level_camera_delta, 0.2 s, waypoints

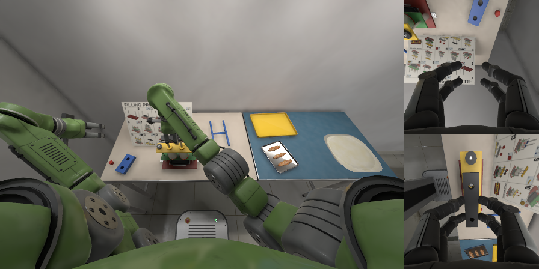R -133 547 353, 0 100 1, 0 -1 100, 20, tips 19 -18 146, 18 18 146, -18 18 145, -18 -18 145. L -462 474 336, 0 87 50, -100 0 0, 36, tips 18 26 146, 18 -26 146, -18 -26 146, -18 26 147. Base. Camera 1669, 0 83 56, 100 0 0

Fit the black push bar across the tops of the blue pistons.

R500508500500501500486t500520491i500470485m500471486r500529486 L500501501500499500501t500500500i500500500m500500501r500500500 B500500500
